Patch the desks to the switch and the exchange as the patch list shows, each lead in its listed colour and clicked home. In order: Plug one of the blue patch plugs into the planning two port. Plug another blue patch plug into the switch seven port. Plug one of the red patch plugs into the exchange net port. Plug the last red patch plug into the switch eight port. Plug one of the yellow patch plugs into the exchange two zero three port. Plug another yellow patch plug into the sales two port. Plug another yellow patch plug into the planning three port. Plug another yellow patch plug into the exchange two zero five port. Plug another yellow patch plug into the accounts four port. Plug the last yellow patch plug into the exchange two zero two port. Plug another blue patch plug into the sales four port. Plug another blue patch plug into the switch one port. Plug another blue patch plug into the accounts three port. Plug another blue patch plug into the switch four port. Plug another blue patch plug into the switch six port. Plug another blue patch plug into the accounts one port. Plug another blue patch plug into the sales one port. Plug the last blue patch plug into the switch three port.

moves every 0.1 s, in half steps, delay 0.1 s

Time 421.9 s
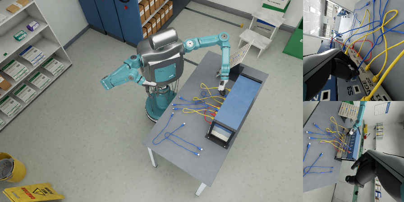C558 R478821459519576438596500529015t516526624i515568625m506543574e389821495 L624898503538588471559501581000t518458624i520442625m506456568e626835604

L509502492m500500497
L511500491
L515500489
L516502488m500499498
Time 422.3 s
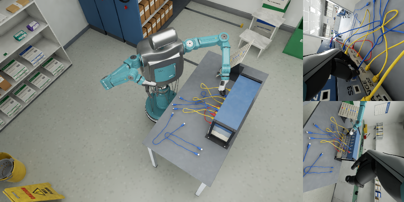C558 R477821459520576438596500529015t516526624i515568625m506543574e389821495 L625897503537588471560501580000t519458624i521442625m506456565e626835603

L519502489
L519502489
hold
hold
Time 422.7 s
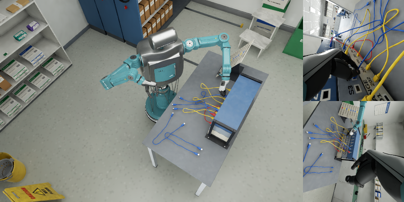C558 R477821459520576438596500529015t516526624i515568625m506543574e389821495 L625898502537588471560501580000t520458624i521442625m506455563e627836602

hold
hold
L510500497t497482492
L504500500t497489495i498513494m500500502
